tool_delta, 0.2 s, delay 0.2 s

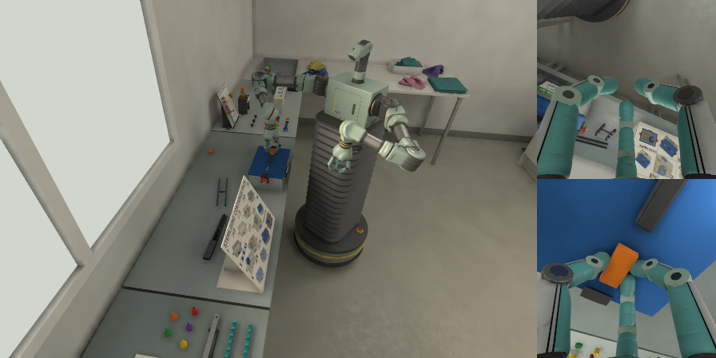R 30 1023 1552, 2 100 -3, -98 2 19, 20, tips 0 -29 149, 10 7 146, -10 8 147. L 352 906 1219, -7 99 13, 73 14 -67, 24, tips 0 20 147, 18 -10 147, -18 -10 147. Base. Camera 1143, 1 63 78, 100 -2 0

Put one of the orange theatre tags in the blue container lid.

R500501498500500500485t500505499i502497500m499495499 L500499500500500500499t500500500i500500500m500501500 B500500500
